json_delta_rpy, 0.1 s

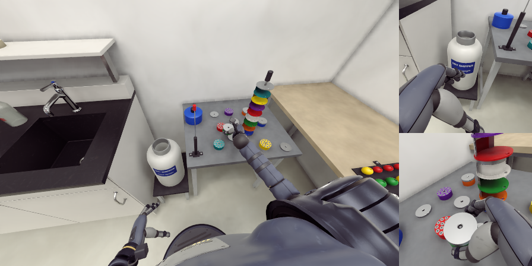R 576 -397 530, 71 20 -67, 27 -96 -1, 60, tips 15 9 125, 24 85 125, 6 85 125, -10 42 56, -22 41 51. L 262 80 509, 11 -63 -77, -98 -18 0, 96, tips 15 12 123, 21 -106 124, 4 -106 125, -13 -107 122, -28 -104 102. Base. Head -21 49. Camera 123 -28 1134, 61 -24 -75, -36 -93 0

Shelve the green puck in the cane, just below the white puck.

{"right": {"position": {"x": -16.1, "y": -17.8, "z": 4.2}, "rotation": {"roll": 0.0, "pitch": 0.0, "yaw": -4.0}, "grip": 0.47}}
